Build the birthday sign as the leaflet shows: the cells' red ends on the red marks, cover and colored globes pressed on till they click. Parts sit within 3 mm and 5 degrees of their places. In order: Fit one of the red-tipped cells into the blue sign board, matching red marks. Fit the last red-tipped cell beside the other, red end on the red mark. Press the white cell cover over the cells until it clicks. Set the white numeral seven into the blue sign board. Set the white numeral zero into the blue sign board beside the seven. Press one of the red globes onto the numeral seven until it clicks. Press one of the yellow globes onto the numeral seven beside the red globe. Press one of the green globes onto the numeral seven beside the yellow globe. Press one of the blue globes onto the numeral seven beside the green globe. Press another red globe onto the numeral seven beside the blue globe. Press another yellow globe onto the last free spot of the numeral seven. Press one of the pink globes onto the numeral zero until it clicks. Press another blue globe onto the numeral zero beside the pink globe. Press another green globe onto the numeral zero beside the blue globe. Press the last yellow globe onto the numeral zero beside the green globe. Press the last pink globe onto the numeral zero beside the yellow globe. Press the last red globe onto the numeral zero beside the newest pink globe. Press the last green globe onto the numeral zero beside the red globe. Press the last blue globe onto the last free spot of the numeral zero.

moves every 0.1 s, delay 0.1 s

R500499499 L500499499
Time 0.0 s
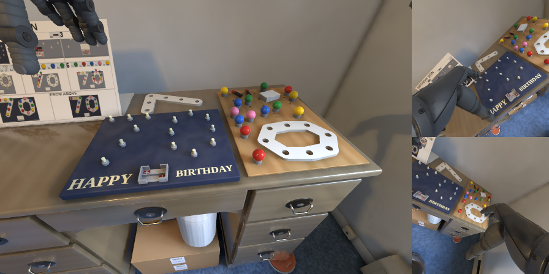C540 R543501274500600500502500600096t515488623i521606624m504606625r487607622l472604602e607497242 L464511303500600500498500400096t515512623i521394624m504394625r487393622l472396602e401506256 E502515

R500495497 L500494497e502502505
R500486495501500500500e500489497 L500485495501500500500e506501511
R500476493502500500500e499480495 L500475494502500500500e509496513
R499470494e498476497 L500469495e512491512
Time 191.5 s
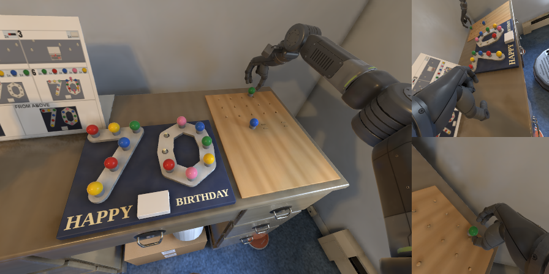C548 R556588401500600500450500587037t515521625i524573625m507573625r490540566l479539560e592545307 L401565278500600500427500431032t516485608i516421609m506456574r490460566l479461559e371550195 E485533

R500506499t500506500i500495500m500495500
R500512498e500503501
R500515498t500506500i500495500m500495500
R501511499t500505500i500495500m500495500
R501506499t500505500i500495500m500495500
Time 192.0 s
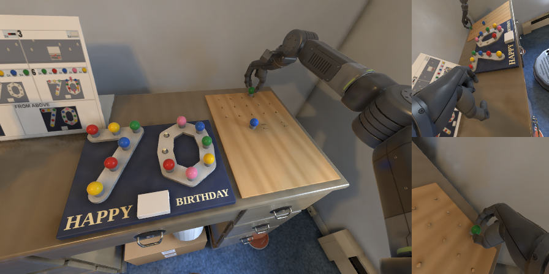C549 R556592401500600500450500587026t515527625i524568625m507568625r490540566l479539560e592546307 L401565278500600500427500431032t516485608i516421609m506456574r490460566l479461559e371550195 E485533

R501501499t500502500i500495500m500497500
Rt500504499i499499500m500498499
Rt501511497i499496499m499495498r500500498l500500498
Rt501517495i499494498m499493497r500500497
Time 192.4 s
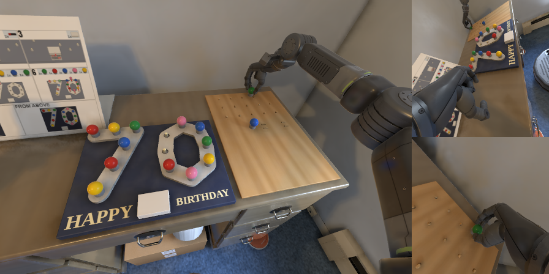C548 R556593401500600500450500587022t515528625i524564626m507565626r490540566l479539560e593547307 L401565278500600500427500431032t516485608i516421609m506456574r490460566l479461559e371550195 E485533

Rt501518494i499492497m499492497l501500497
Rt501518494i499491497m500491497r500500497
R500499499r500500497l501501497
R500491499r500500497
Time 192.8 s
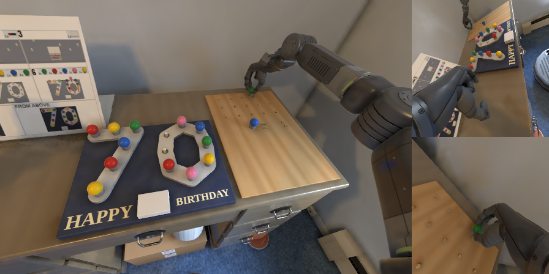C548 R556593401500600500450500587019t515531624i524564625m506565625r490540562l479539556e592547307 L401565278500600500427500431032t516485608i516421609m506456574r490460566l479461559e371550195 E485533

R500480498r500500497l500500498
R496464494r500500497l500500498
R489456486
R476462472e514479491
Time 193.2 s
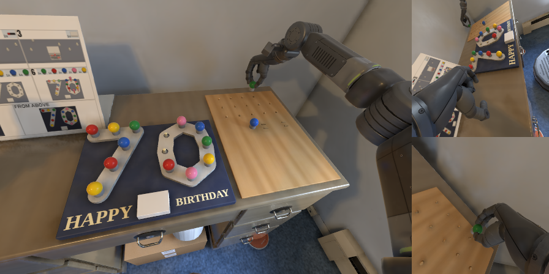C549 R555584400500600500450500587019t515531624i525564625m506565626r491540559l479540553e593544306 L401565278500600500427500431032t516485608i516421609m506456574r490460566l479461559e371550195 E485533

R464477459m500490496r499501498l500501498e520482487
R456491451
R453496449
R453499448r500502499l500501499
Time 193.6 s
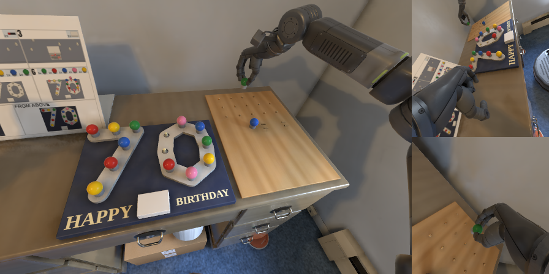C549 R540576383500600501450500587019t515531624i525564625m507565625r490541557l479541551e600536302 L401565278500600500427500431032t516485608i516421609m506456574r490460566l479461559e371550195 E485533

R453499448e501490497
R453499448e495488500
R452499448e490489503
R452499448e485490506
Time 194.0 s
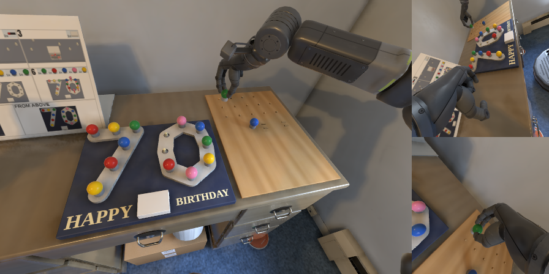C549 R521576363500600501450500587019t515531624i525564625m507565625r490542556l478542551e602533300 L401565278500600500427500431032t516485608i516421609m506456574r490460566l479461559e371550195 E485533

R454499448e480490508
R454499448e475487509
R453498448e469486510
R454500449e464485510
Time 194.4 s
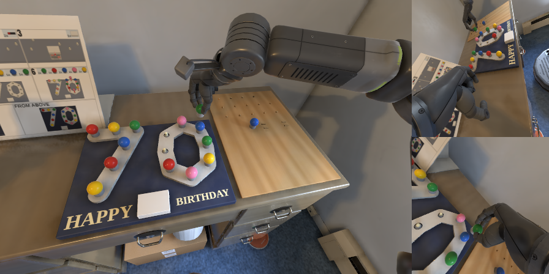C549 R502576341500600500450500587019t515531624i525564625m507565625r490542556l478542551e594528302 L401565278500600500427500431032t516485608i516421609m506456574r490460566l479461559e371550195 E485533

R455500450
R461506455
R469513464
R482517479
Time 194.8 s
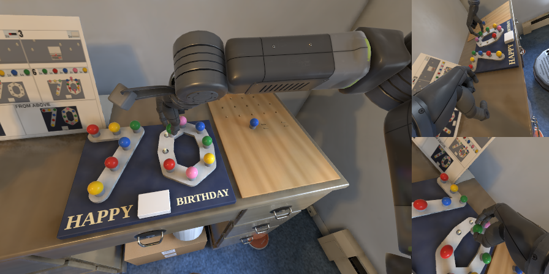C548 R485578323500600500450500587019t515531624i525564625m507565625r490542556l478542551e579523306 L401565278500600500427500431032t516485608i516421609m506456574r490460566l479461559e371550196 E485533

R493515491
R499510497
R501504499
hold
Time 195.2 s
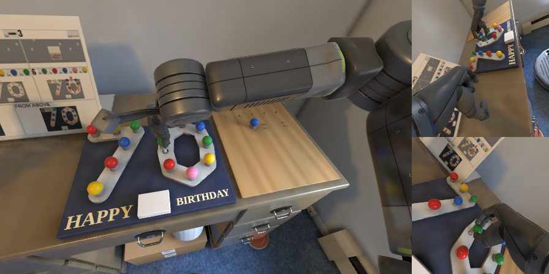C549 R482583319500600500450500587019t515531624i525564625m507565625r490542556l478542551e573525308 L401565278500600500427500431032t516485608i516421609m506456574r490460566l479461559e371550196 E485533

R501499500
hold
Rt502516495i498491497r500501500
hold
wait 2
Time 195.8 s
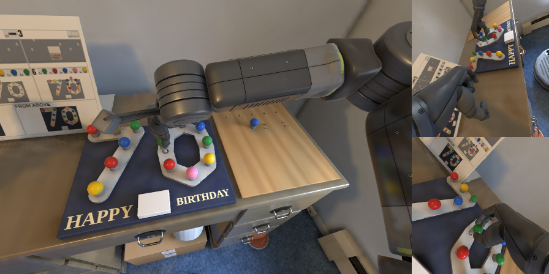C548 R482583319500600500450500587019t515531624i524563625m507565625r490543556l478542551e573525308 L401565278500600500427500431032t516485608i516421609m506456574r490460566l479461559e371550196 E485533

hold
R502499500t501512497i498494498m500493497
hold
hold
hold
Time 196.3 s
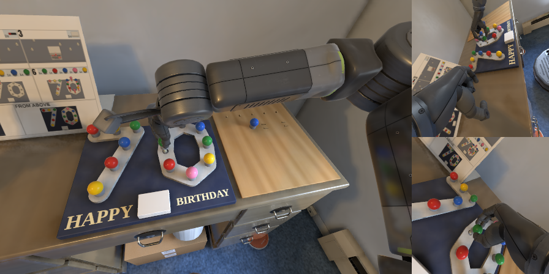C548 R482583319500600500450500587019t515530625i523563625m507564625r490543556l478542551e573525308 L401565278500600500427500431032t516485608i516421609m506456574r490460566l479461559e371550196 E485533

R501500498t501515496i499493499m499493498
R502502497t501517495i499492498m499492497
R502503497e498500500
R502504499e498500500
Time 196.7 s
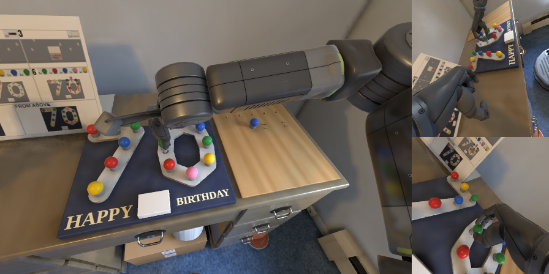C548 R482584319500600500450500587019t515530625i524563625m506564625r490543556l478542551e573525308 L401565278500600500427500431032t516485608i516421609m506456574r490460566l479461559e371550196 E485533

R501505500e500502501
R501508499e499505502
R501510499e498505502
R501511499
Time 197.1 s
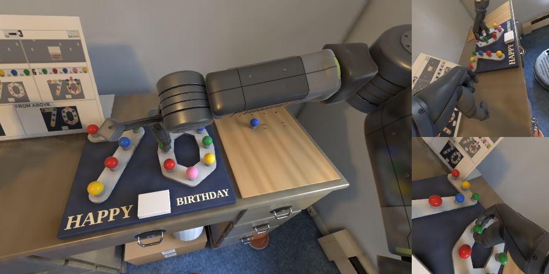C548 R482587319500600500450500587019t515530625i524563625m506564625r490543556l478542551e573526309 L401565278500600500427500431032t516485608i516421609m506456574r490460566l479461559e371550196 E485533

R502510499
R502511499t501519494i499491497m500491497
R502507500t501521493i498490497m500490497
R502501499t502524492i498489497m500489496
